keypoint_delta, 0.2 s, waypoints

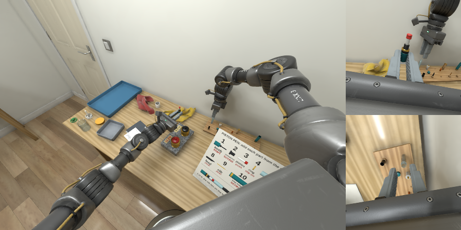R 273 640 585, 0 100 -1, 51 1 86, 26. L 35 556 516, 70 0 71, 71 0 -70, 12. Base. Head -20 48. Camera 749, 0 74 67, 100 0 0

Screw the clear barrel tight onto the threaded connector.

R501504499500501502500500502 L500500500491499508508499491 B500500500
